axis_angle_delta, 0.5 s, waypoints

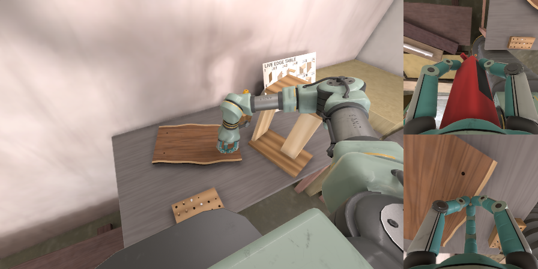R 469 -318 948, 0 0 -100, -90 43 0, 3, tips 0 -10 146, 8 5 146, -8 5 147. L 377 287 1362, 2 1 -100, 51 -86 0, 39, tips 0 24 145, 19 -17 146, -31 -9 146. Base. Head -24 47. Camera 99 -33 1532, 62 -28 -73, -41 -91 0

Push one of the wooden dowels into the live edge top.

right position: 2.1 -4.4 -1.5; rotation: -0.01 -0.06 -1.00 3.9; gripper: 0.0; thumb: 0.0 0.7 -0.3; index: -0.7 -0.5 -0.5; middle: 0.9 -0.5 -0.5
left position: 0.0 0.0 0.1; gripper: 2.4; thumb: 0.0 -3.2 -2.0; index: -3.9 2.4 -3.2; middle: 4.6 2.2 -3.2
base: 0.0 0.0 0.0
head: 0.2 0.0
